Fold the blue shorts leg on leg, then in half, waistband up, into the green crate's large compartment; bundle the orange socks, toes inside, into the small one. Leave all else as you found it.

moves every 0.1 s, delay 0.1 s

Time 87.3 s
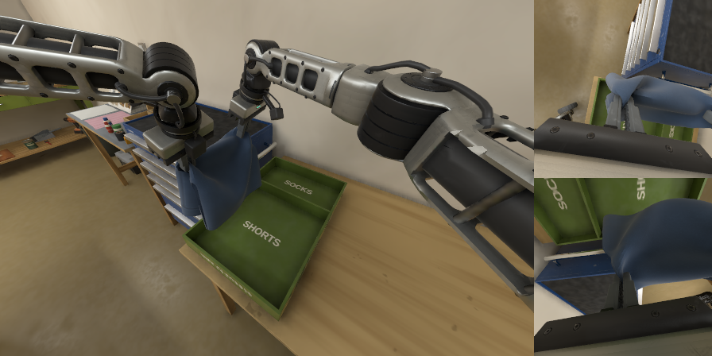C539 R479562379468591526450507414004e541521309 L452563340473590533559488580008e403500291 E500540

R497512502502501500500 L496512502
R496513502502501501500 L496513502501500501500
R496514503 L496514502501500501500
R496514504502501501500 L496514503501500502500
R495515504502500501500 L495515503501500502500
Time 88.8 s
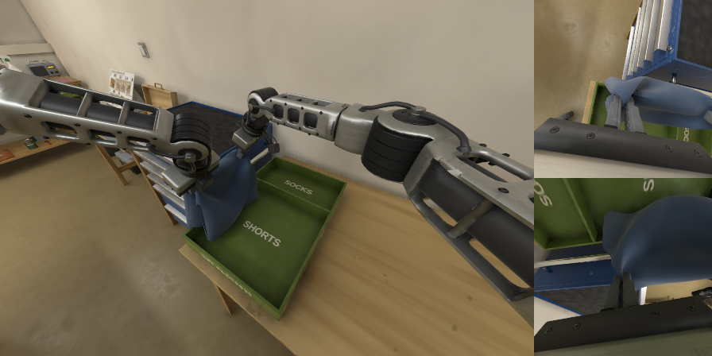C539 R478582380464588532448510415004e547531310 L450582341467587537559489580008e406508297 E500540

R517507488498499501500 L517506488
R515507489499499501500 L516507489
R514506490499499502500 L515507490
R514507490 L514506490501500501500
R514506491499499501500 L513506491
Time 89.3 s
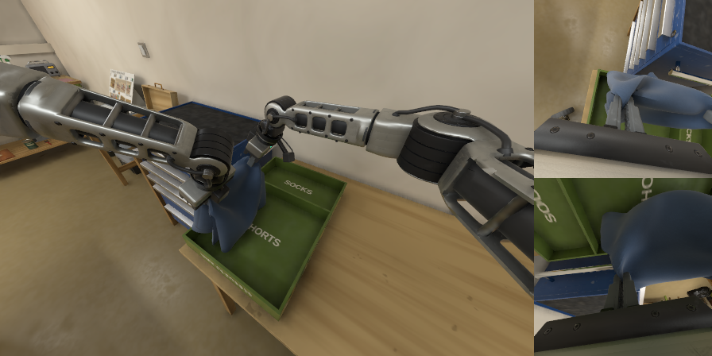C539 R486585374461587529449506414004e561532310 L459586335467587537559489580008e413509301 E500540

R513506492499499501500 L512506492
R511505492499500502500 L512506492
R510505493500500502500 L511505492500500501500
R510505494 L510504493501500501500
R508504494500499501500 L508504494
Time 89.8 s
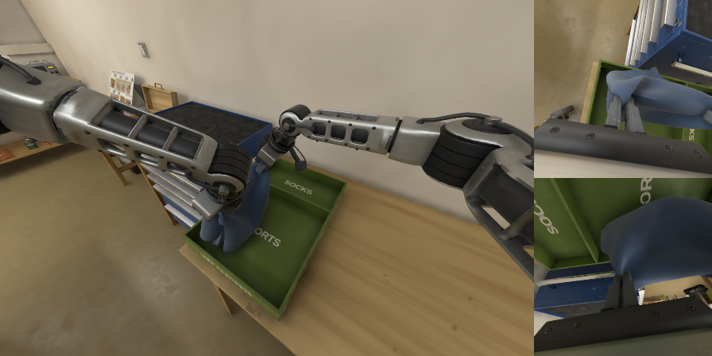C539 R493589370458587528450504413004e571534308 L466589330466586537559489580008e420510304 E500540

R506503495e508498498 L506503496
R504502498 L503502498
L501500499
hold
hold
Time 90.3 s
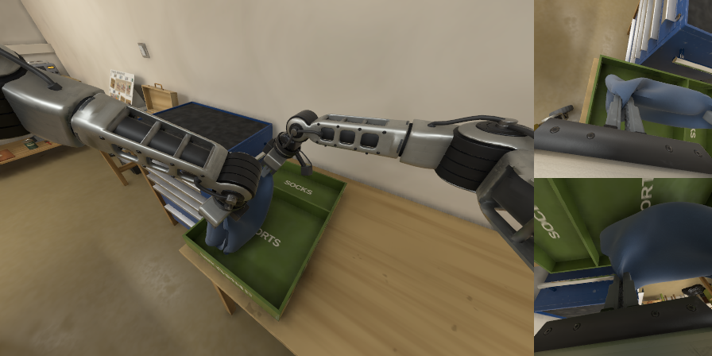C539 R496590368457586527451503413004e574534307 L469591329466586538559488580008e423511306 E500540

hold
hold
hold
L500499501
hold
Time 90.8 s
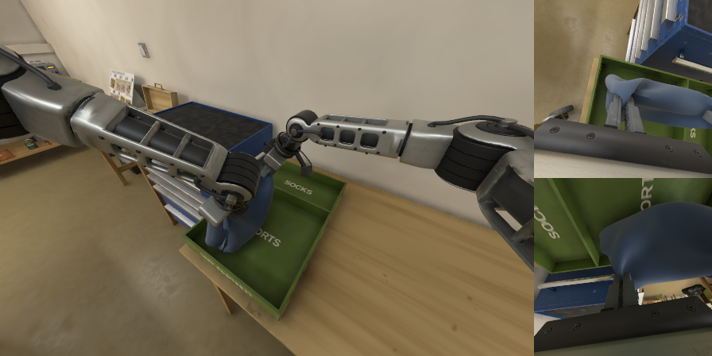C539 R496590368457586527451503413004e574534307 L469590328466586538559488580008e423511306 E500540

hold
hold
L500500500500500501500
hold
hold
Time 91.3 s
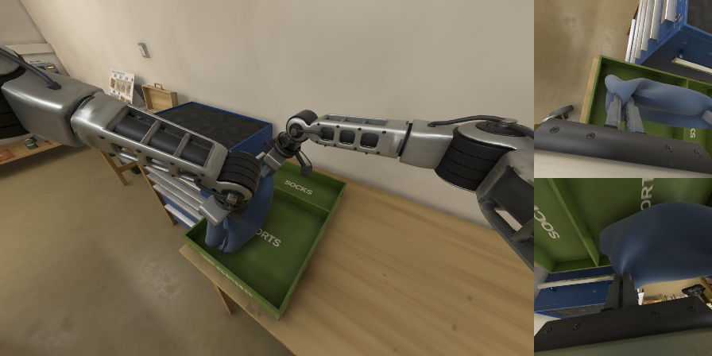C539 R496590368457586527451503413004e574534307 L469590329465586538559488580008e423511306 E500540

hold
hold
hold
hold
hold
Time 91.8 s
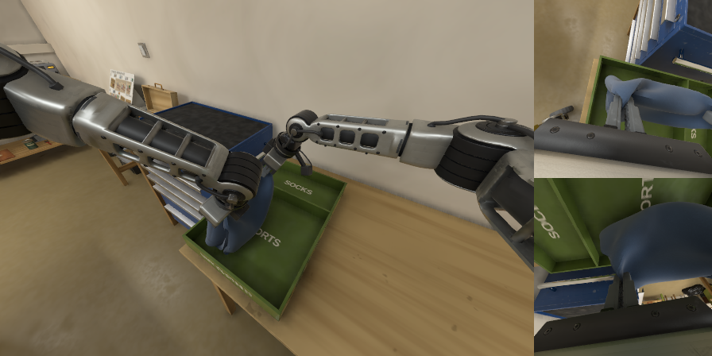C539 R496590368457586527451503413004e574534307 L469590329465586538559489580008e423511306 E500540

hold
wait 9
R503500498 L503500497
R506501495499500501500 L506502495
R509503494 L509503494
R511504493500499501500 L510503493501500501500
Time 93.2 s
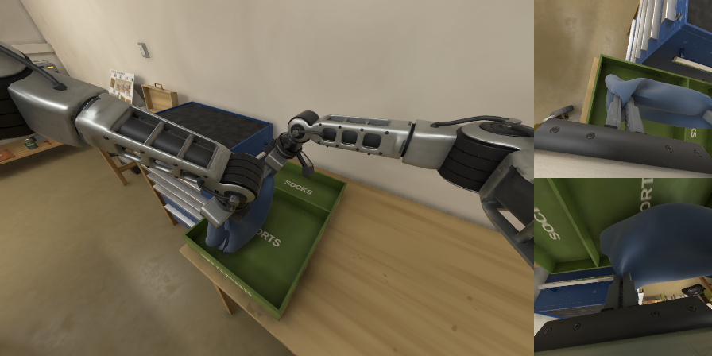C539 R497591367457586527451503413004e576534307 L470591328465586538560489580008e424511306 E500540

R512505492500499501500 L511504492
R513506491499499502500 L513506491
R514507491 L514507491500500501500
R515507490500500502500 L515508490501500501500
R516509489500500502500 L516509489501500501500
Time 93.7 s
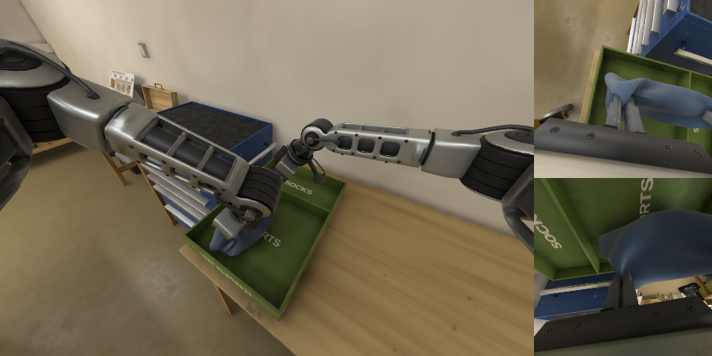C539 R503594363454585526452501412004e584536304 L476594324464585539560489579008e432514308 E500540

R516511489 L516510488
R516513489500499501500 L517512488500500501500
R517515488500499501500 L517514489501500501500
R518516488499499502500 L517517488
R517517488 L517518488
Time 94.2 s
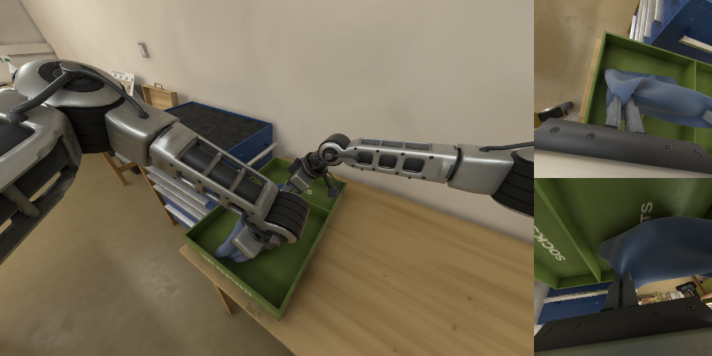C539 R512600357452584525453500412004e593540298 L485600317462584540560489579008e444519310 E500540

R516519489 L516518489500500501500
R516520489 L516519490
R515520490499499501500 L515520490
R514521491 L514521490
R513521492 L512521491
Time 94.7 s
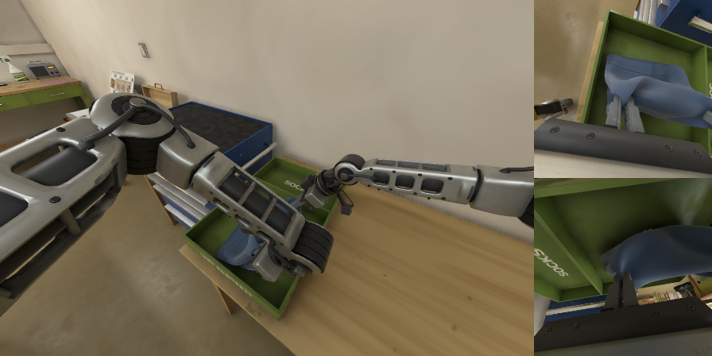C539 R520610351450583523454498411004e600544292 L493610312461583540560489579008e456528310 E500540

R511521492 L511521492
R509520494 L509520494e510518497
R507519495 L508518495e503522498
R506517496 L506517496e501521498
R505516497 L505516496e501521497
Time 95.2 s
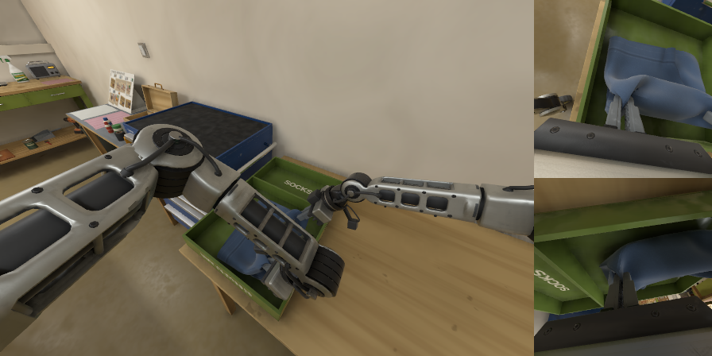C539 R526620347450583523454497411004e603549289 L499620308461583541560489579008e462538308 E500540

R504515497 L504514497e500519497
R503513498 L503513498e500516497
R502510499 L502511499e500510498
R501508499 L501508499
R501505499 L501505499
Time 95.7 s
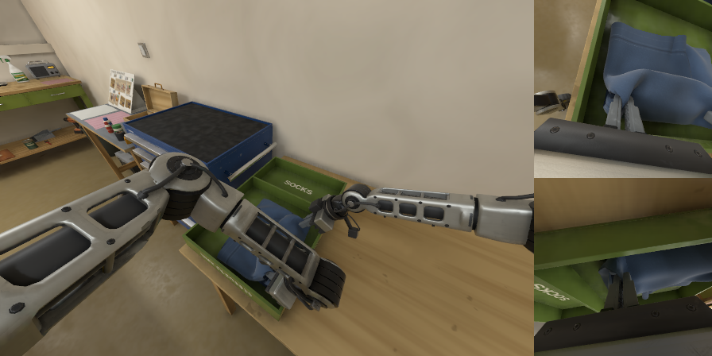C539 R528628346450583523454497411004e603552288 L501628306461583540560489579008e463547306 E500540

hold
L500500500
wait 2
R501501499 L501501499
R503501498 L503501498
R504502497 L505502497
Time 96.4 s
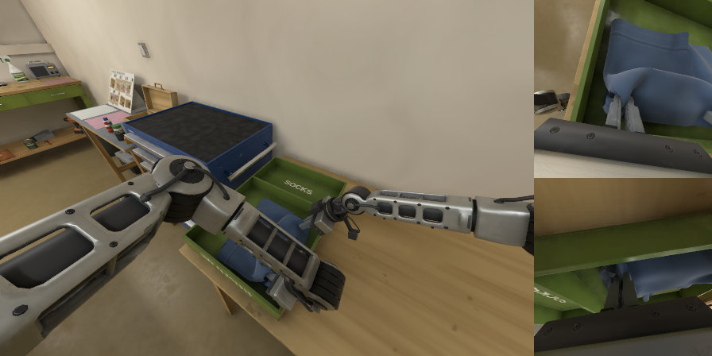C539 R528630346450583523454497411004e603553288 L501630306462583540560489579008e464548306 E500540

R506502496 L506502496
R506503496 L506503496e503507497
R506503496 L506503496e501510497
R505503496 L505502496e500510497
R504502497 L504501497e499507498
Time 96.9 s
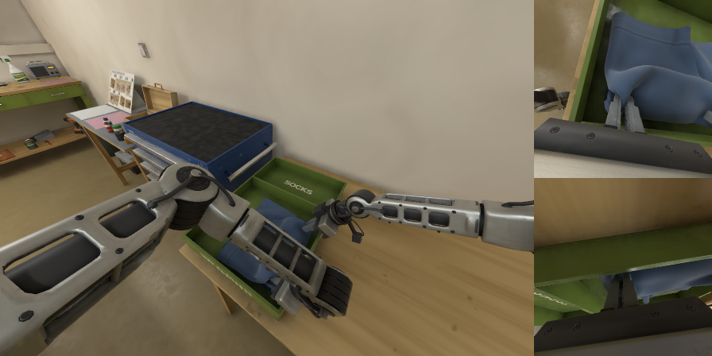C539 R531631344450583523454497411004e605553286 L504631305461583540560489579008e466551305 E500540

Le499504499
R501500499499500500500 L501501500
hold
hold
hold
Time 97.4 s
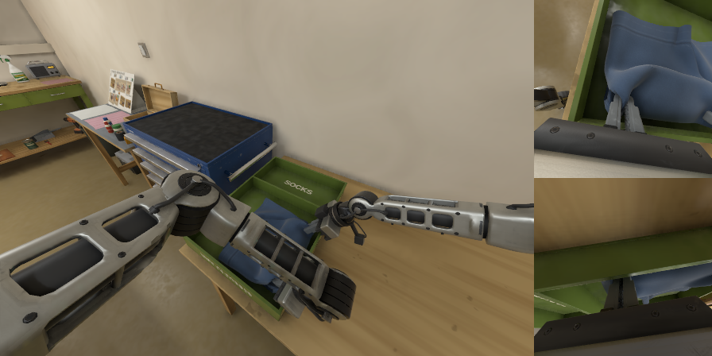C539 R532632343450583522454496411004e606553285 L505631304461583540560489579008e466553304 E500540

R501500502500500500512 L499500498500500500508
R502500504500500500522 L498500497500500500518
R502500505 L497501496
R502500505500500500509 L496501496500500500509
R502500505 L496501495
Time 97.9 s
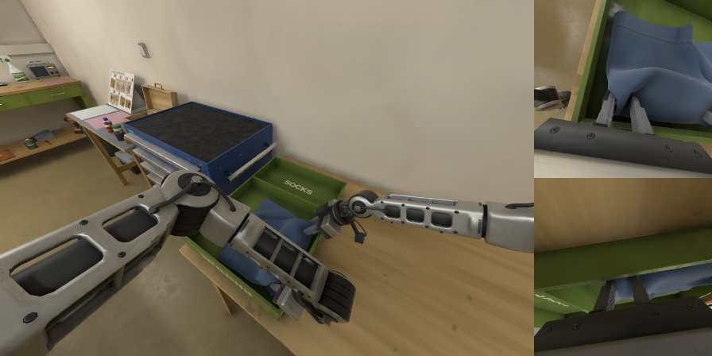C539 R533632344450583522454496411026e605553285 L505631303462583541560489579026e466553304 E500540

R503500505500500500503 L497500496500500499503
R503497503 L499496496
R504492500499500498500 L501491496499500499500
R505485498498500497500e504486501 L504486496498500498500
R506481497498500496500 L506481496497500496500
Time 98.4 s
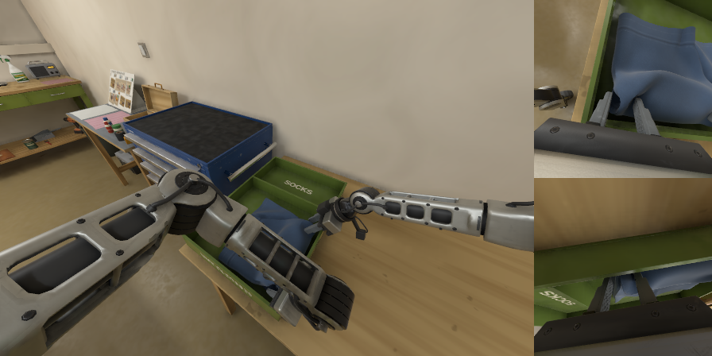C539 R534630346450584522455496411038e605552285 L504630300463584540560489579038e465553304 E500540

R506476496497500495500 L506476496497500495500
R506472495496500495500 L505472496496500495500
R504469497496500494500 L504469497496500494500
R502469498496500494500 L503469499496500494500
R500472499496500495500 L501472499496500495500
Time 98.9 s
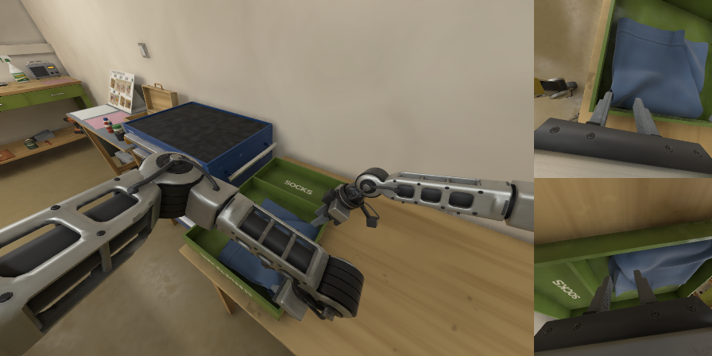C539 R537618344457588518454495411038e608543286 L506618298470588535559489580038e460546308 E500540

R500477500496500496500 L500477500497500496500
R500486500498500497500 L500486500
hold
L501500500500500500500
hold
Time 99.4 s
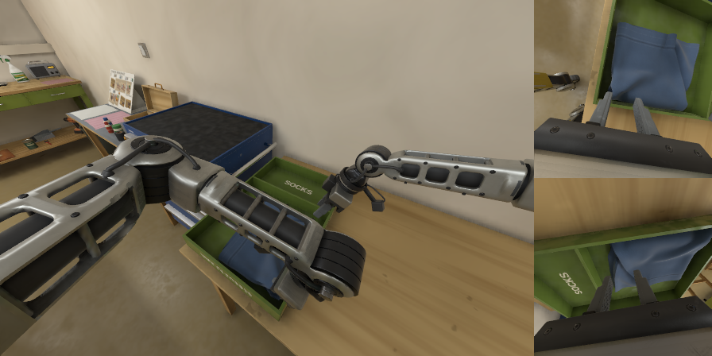C539 R538607343464592513453494412038e607538287 L507607298476592531559488580038e455541309 E500540

hold
hold
R503497499500498499500 L494495503497501498500
R506495498500497498500 L487490506495502497503
R507492498499496497500 L482487508493503495500
R508491497499495496503 L481486507492504495500
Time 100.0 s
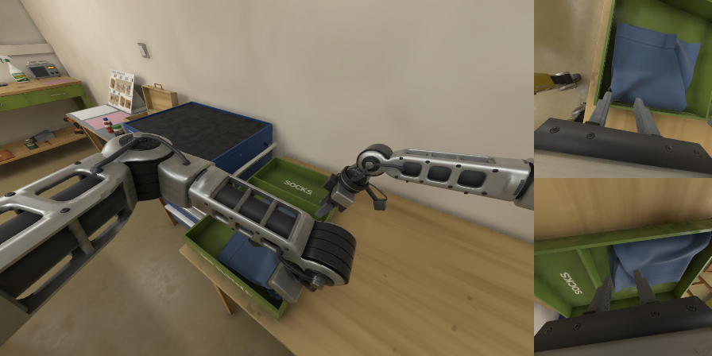C539 R539606343465593512455495411038e608538287 L504605299479594528559490580041e450539310 E500540

R510491496500495496500 L477483508491505494500
R512490495500494495500 L475482509490505493505
R513488495499494495500 L472482510488506493500
R513488495499494494500 L470481510488506493500
R514487495499493494500 L467481511490506494500
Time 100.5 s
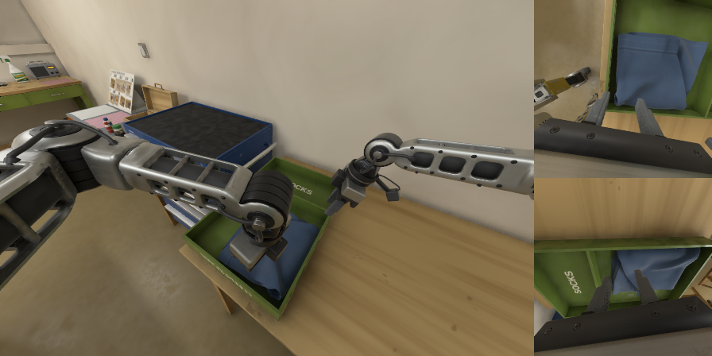C539 R545600341472596508464497407041e609534285 L492596304492599512566496575046e425535309 E500540

R515487495499492494503 L465482511492506495500
R516486495499492494500 L462483509495507497500
R516486494499493494500e502488497 L460484508498507500503
R515486495500493494500 L458485505500506501500
R515486495500492493500 L458485503500506501500
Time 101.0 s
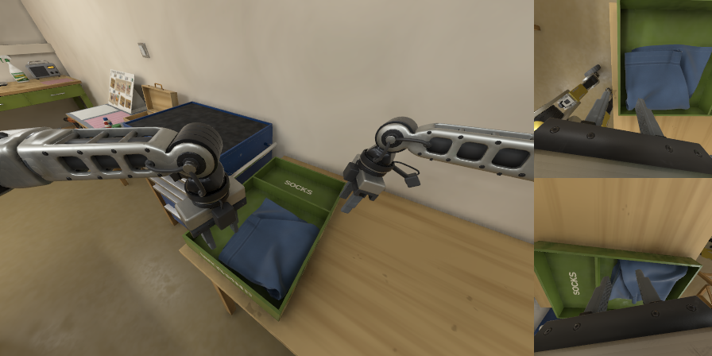C539 R553593338482598504477499403044e611530283 L472586309501600500574500567049e401532298 E500540

R515487495499493494500 L458487500500506500500
R514487495499493494503 L458488498500506500500
R513488496500494494500 L460489497500506501500
R512489496500494495500 L463491496500505501500
R511490497499494496500 L466493496500504501500
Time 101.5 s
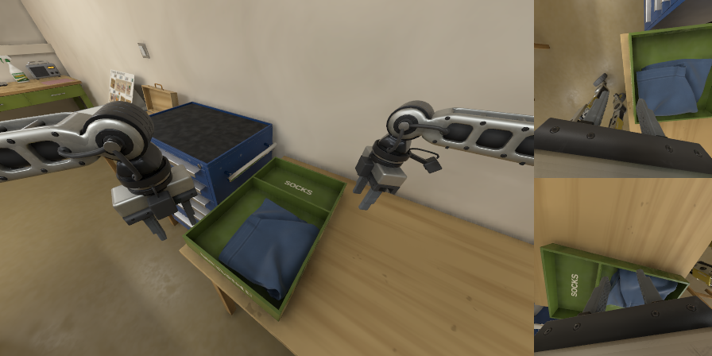C539 R560586335493600501490501400047e613526281 L450580309501600500581499558049e383530282 E500540

R510491497499495496500 L469494496500504500500
R509492497499496496500 L473495496499504500500
R507493497500497497500 L477496496
L487498498500501501500
R501499500
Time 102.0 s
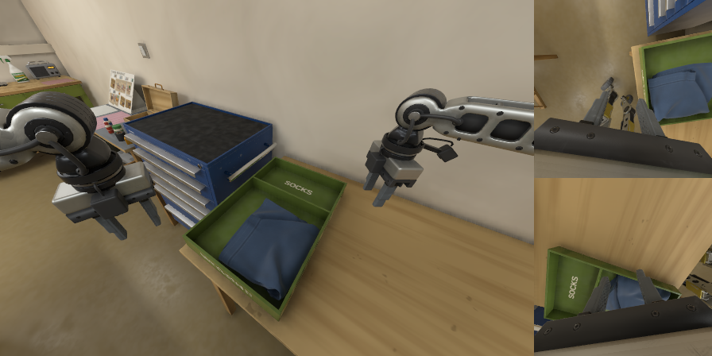C539 R565582334499600500499500400047e614524279 L435577307500600500585500552049e374530267 E500540

L500500500
hold
L502501500
L512505500500498500500
L524509500500495500500
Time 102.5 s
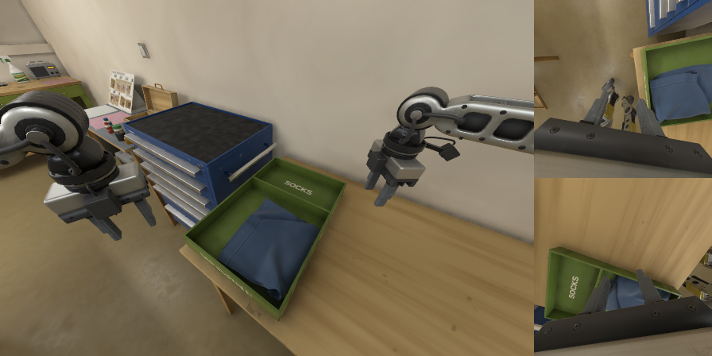C539 R566581334500600500499500400047e614524279 L433576307500600500585500552049e374530267 E500540

L532512500500493500500
L536514500500492500500
L539516500500491500500
L541518500500490499500e527504535
L543519500500490499500
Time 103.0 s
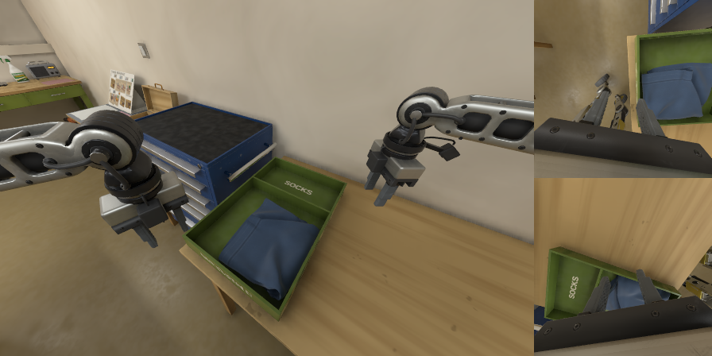C539 R566581334500600500499500400047e614524279 L450583307499600500578501562049e383532282 E500540

L544520501500489500500
L545521500500488500500
L545522500501488499500
L543523500501487499500
L541524500500486499497
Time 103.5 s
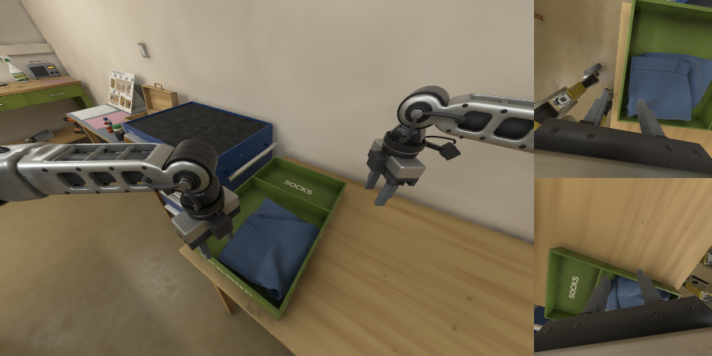C539 R566581334500600500499500400047e613524279 L474594307499600500563500577049e402537299 E500540

L538525499500486500500
L534525500500486500500
L530525500501486499500
L526526500501486499500
L522526500500486500500
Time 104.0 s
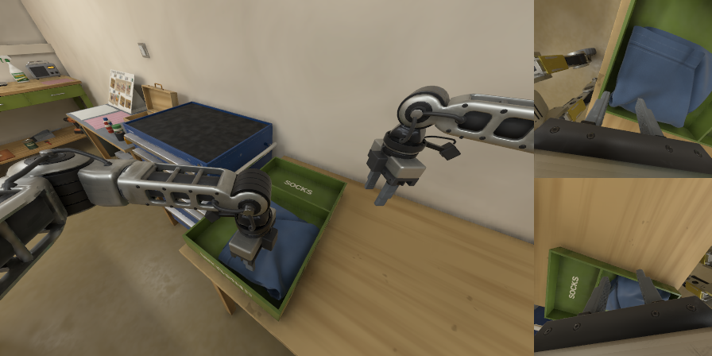C539 R566581334500600500499500400047e613524279 L492606307499600500543501590046e421546307 E500540

L518525500500488500500
L514525500500493499500
L510525500
L507524500
L506521500501500500500
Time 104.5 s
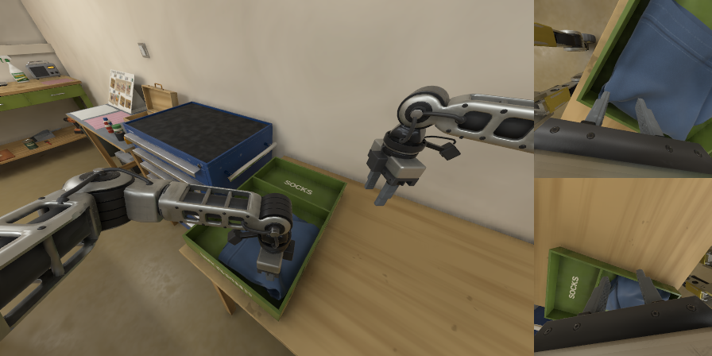C539 R566581334500600500499500400047e613524279 L502620306500600499525501597046e431555307 E500540

L503518500
L501515500500500500500
L500512501
L500511500
L499509500
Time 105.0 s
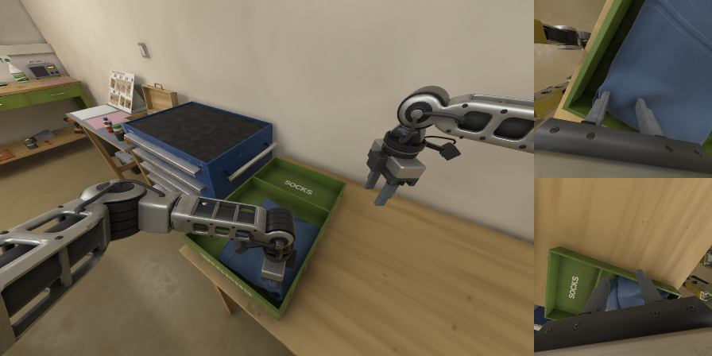C539 R566581334500600500499500400047e614524279 L504630307500600500525500597046e434559305 E500540

L499507501
L499506501
L499505501
L498504502
L497504503
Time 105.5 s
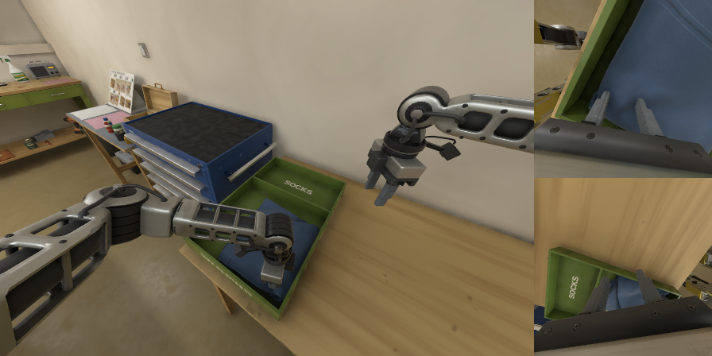C539 R566581334500600500499500400047e614524279 L504634307500600500525500597046e434561305 E500540

L496503504
L495502504
L495501504
L496500504
L497500503
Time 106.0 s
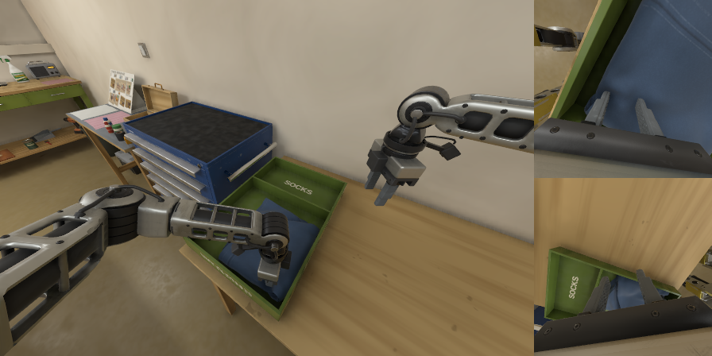C539 R566581334500600500499500400047e614524279 L501635309500600500525500597046e432561304 E500540

hold
hold
hold
L497500503
L493500507
L488500509
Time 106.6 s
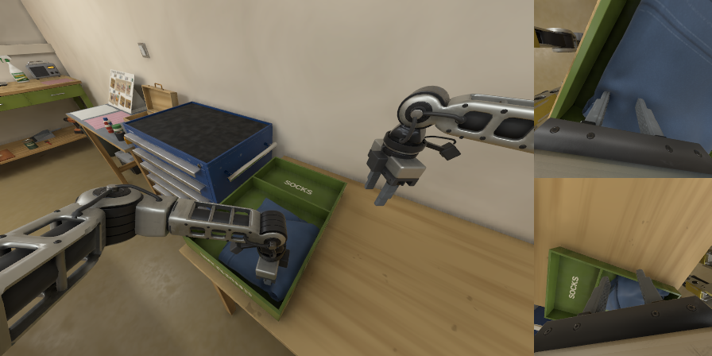C539 R566581334500600500499500400047e614524279 L501635309500600500525500597046e431561304 E500540

L486500510
L484500511
L483499512
L484498511
L485497510
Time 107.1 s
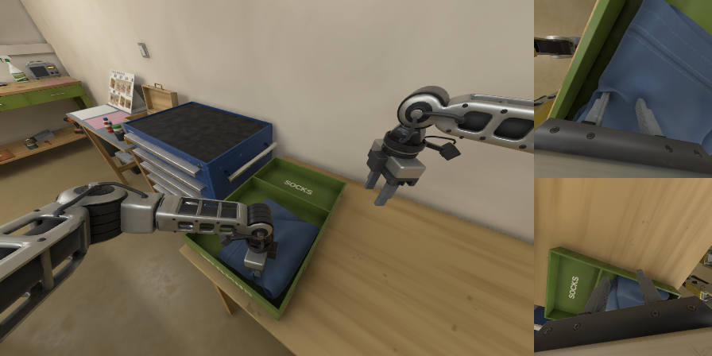C539 R566581334500600500499500400047e614524279 L493635315500600500525500597046e425559304 E500540

L486492509
L488488508
L493491505
hold
hold
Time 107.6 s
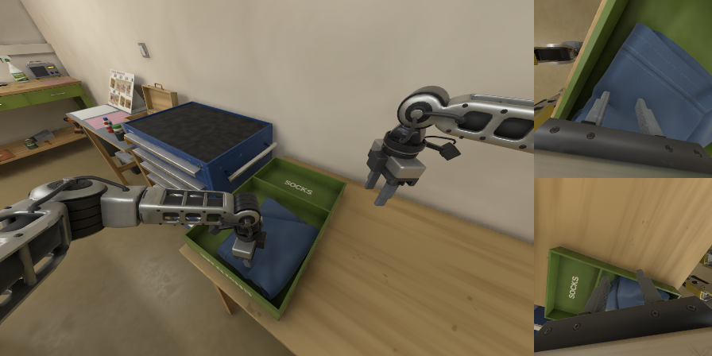C539 R566581334500600500499500400047e614524279 L486631320500600500525500597046e419556303 E500540

hold
hold
hold
L500501500
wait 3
L498492500500502500500
L496483500500504500500
